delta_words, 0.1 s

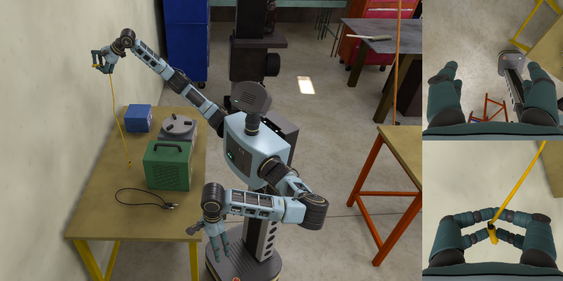R -534 601 1285, -77 64 1, 52 63 -57, 0, tips 19 -3 109, 19 7 110, -19 11 107, -19 -12 108. L 9 885 557, 0 100 0, -51 0 86, 112, tips 19 66 131, 19 -66 131, -19 -66 131, -19 66 131. Base. Camera 1268, 0 63 78, 100 -1 0

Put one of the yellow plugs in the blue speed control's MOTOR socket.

R right 0t500513488i500481481m500485488r500516487 L right 0 tipaway 0 B500500500
